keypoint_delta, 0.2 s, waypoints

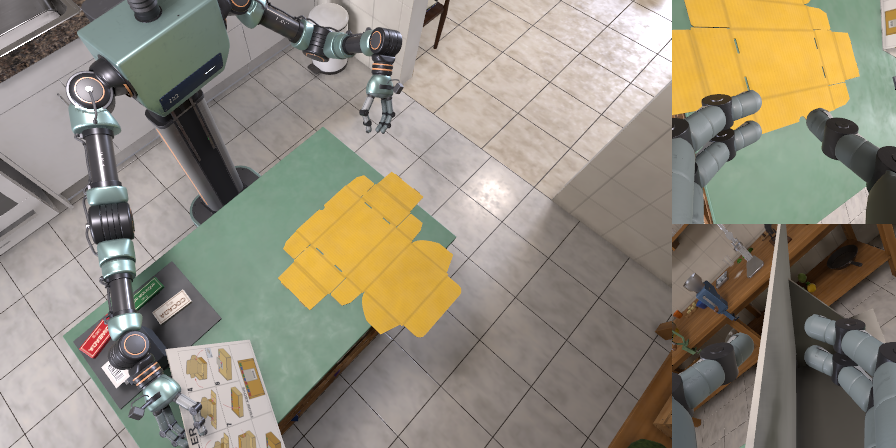R -331 1010 -58, 61 31 -73, -74 55 -38, 34, tips 0 -29 145, 12 22 146, -12 22 146. L 105 989 758, -10 69 -72, -79 -50 -36, 30, tips 0 24 146, 12 -23 147, -12 -23 147. Base. Camera 1251, -1 91 41, 100 1 0

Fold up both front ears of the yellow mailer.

R497496503503497503496502499t500503500i500502500m500502500 L500500500501501500501501500i500500500m500500500 B500500500
